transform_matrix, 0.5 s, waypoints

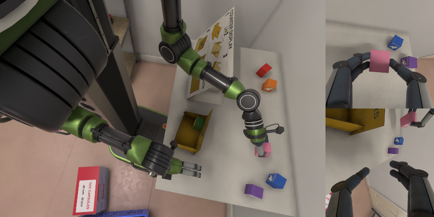R 355 -209 153, 75 14 -64, 63 12 77, 45, tips 0 -32 145, 12 30 147, -12 30 147. L 608 -14 142, 65 -9 -76, 7 -98 18, 37, tips 0 27 145, 12 -27 146, -12 -27 146. Base. Camera 255 -287 844, -12 37 -92, 94 35 2
right matrix: -0.179 0.632 0.754 0.355 0.984 0.116 0.136 -0.209 -0.001 0.766 -0.643 0.153; gripper: 0.045; thumb: 0.000 -0.032 0.145; index: 0.012 0.030 0.147; middle: -0.012 0.030 0.147
left matrix: 0.761 0.070 0.646 0.608 0.168 -0.982 -0.092 -0.014 0.627 0.178 -0.758 0.142; gripper: 0.037; thumb: 0.000 0.027 0.145; index: 0.012 -0.027 0.146; middle: -0.012 -0.027 0.146
base: 0.000 0.000 0.000

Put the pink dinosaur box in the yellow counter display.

right matrix: -0.179 0.633 0.754 0.354 0.984 0.116 0.135 -0.209 -0.002 0.766 -0.643 0.153; thumb: 0.000 -0.031 0.145
left matrix: 0.476 -0.413 0.777 0.422 -0.269 -0.909 -0.318 -0.018 0.838 -0.057 -0.543 0.262; gripper: 0.022; thumb: 0.000 0.017 0.143; index: 0.012 -0.018 0.144; middle: -0.012 -0.018 0.144
